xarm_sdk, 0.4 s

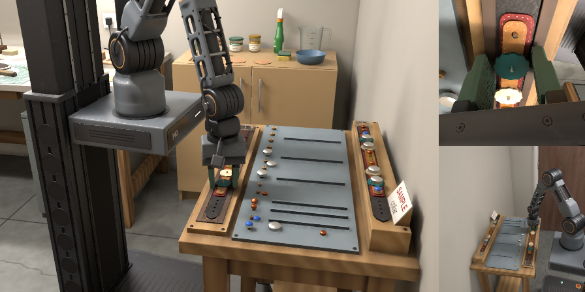R 362 -193 24, 0 0 -100, -92 -38 0, 41. Base. Camera 654 -1089 528, -29 87 -41, 95 32 -1
arm.set_servo_cartesian([362.0, -192.6, 24.3, -179.8, 0.1, -67.5])
arm.set_gripper_position(373)
base.move(0.0, 0.0, 0.0)

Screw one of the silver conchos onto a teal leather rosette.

arm.set_servo_cartesian([370.0, -184.3, 44.9, -179.7, 0.1, -71.5])
arm.set_gripper_position(336)
base.move(0.1, 0.0, 0.0)
